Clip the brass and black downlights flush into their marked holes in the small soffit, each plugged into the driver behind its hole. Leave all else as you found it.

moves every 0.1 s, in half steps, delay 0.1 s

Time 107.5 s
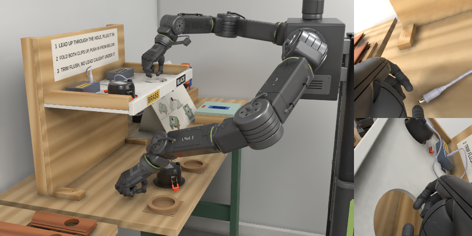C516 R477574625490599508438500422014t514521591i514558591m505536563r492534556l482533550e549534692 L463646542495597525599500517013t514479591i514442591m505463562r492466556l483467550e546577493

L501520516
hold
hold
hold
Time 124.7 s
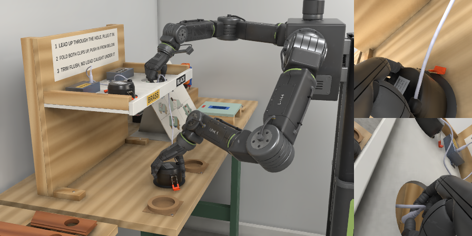C516 R479581625490599508437500422002t514528591i515548592m505537556r492535550l482534545e549538693 L491642569500600500599500487077t513503605i518411603m503415605r489419602l476416588e555595501

hold
Lt500465499r500501500
Lr500506501
hold
Lr500501500
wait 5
L501474503504500500500
L501448507511500501500
L500432525526500502500
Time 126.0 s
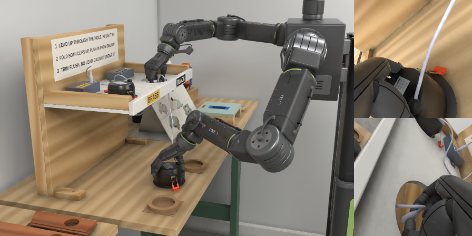C516 R479582625490599508437500422002t514528591i515548592m505537556r492535550l482534545e549538693 L491641569500600500599500487076t513503604i518411604m503415605r489418602l477417588e555595501

L503430547537500504500
L505438568550498504500
L505444584556498505500e507518517
L502452594561498505500
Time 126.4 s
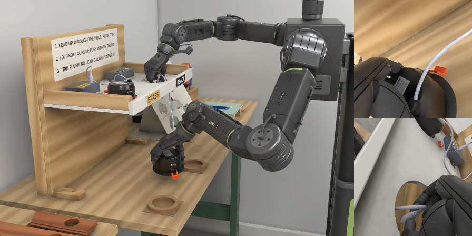C516 R478582625490599508437500422002t514528591i515548592m505537556r492535550l482534545e550537693 L490631575499598518599504488076t512503604i518411604m503415605r489418602l477417588e555594500

L500454598562498506500
L498454598565498505500
R504494500 L498454598565498505500
R504470500 L497454600565498505500
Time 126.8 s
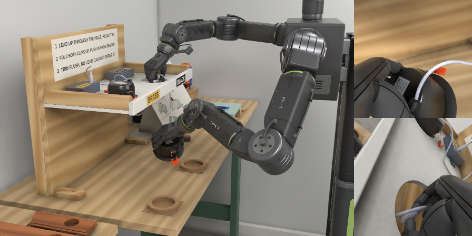C516 R478582626491599508437500422002t514528591i515548592m505537556r492535550l482534545e549537693 L490623592496587550599509491076t512503604i518411604m503415605r489418602l477417588e557599505

R502442501 L494456601564498507500
R498414504498508499500 L492456604564496507500
R492398507498516499500e499448486 L490458604562496506500t502466499i499518504
R483386511496528500500e500436482 L497460600563496504500
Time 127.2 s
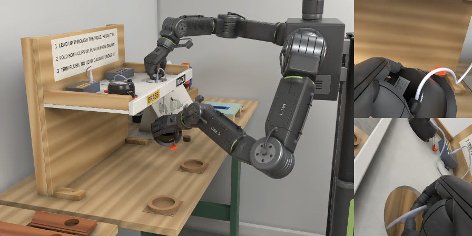C516 R478575626491599507437500423002t514528591i515548592m505537556r492535550l482534545e550534693 L489615609493563577599514497076t512503604i518411604m503415605r489418602l477417588e561608516

R475376514496536500500 L502460594563498504500
R467372514494544499500 L514464584565498505500
R464374517494548499500 L520466574561498505500
R456392524494550499500t502503499i501496497 L519478549545498506500
